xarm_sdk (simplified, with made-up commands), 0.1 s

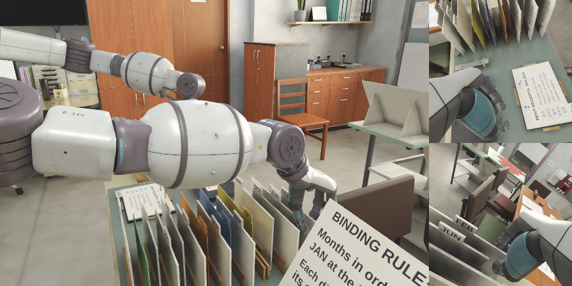R 978 17 926, 0 -1 -100, 94 35 0, 14, tips 22 41 153, 34 74 155, 9 75 154. L 637 441 931, -43 29 -86, -47 73 49, 18, tips 21 -39 153, 30 -77 154, 6 -77 155. Base. Camera 751 -589 1351, 2 94 -34, 100 -2 -2
right.set_servo_cartesian([977.8, 16.6, 926.3, -179.8, 0.6, 110.2])
right.set_gripper_position(97)
right.move_thumb(21.5, 40.7, 153.1)
right.move_index(33.6, 74.5, 154.8)
right.move_middle(8.5, 74.8, 154.4)
left.set_servo_cartesian([637.2, 440.8, 931.3, 150.3, -10.1, -141.5])
left.set_gripper_position(126)
left.move_thumb(21.0, -39.1, 153.4)
left.move_index(29.7, -77.1, 154.1)
left.move_middle(6.0, -76.9, 154.8)
base.move(0.0, 0.0, 0.0)

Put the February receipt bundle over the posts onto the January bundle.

right.set_servo_cartesian([977.9, 16.4, 926.3, -179.7, 0.7, 110.2])
right.set_gripper_position(36)
right.move_thumb(21.5, 45.7, 153.1)
right.move_index(33.6, 68.5, 154.8)
right.move_middle(9.5, 69.8, 154.4)
left.set_servo_cartesian([637.3, 440.7, 931.3, 150.3, -10.1, -141.5])
left.move_thumb(21.4, -38.5, 152.9)
left.move_index(29.6, -77.3, 154.1)
left.move_middle(6.0, -77.6, 154.3)
base.move(-0.1, 0.0, 0.0)
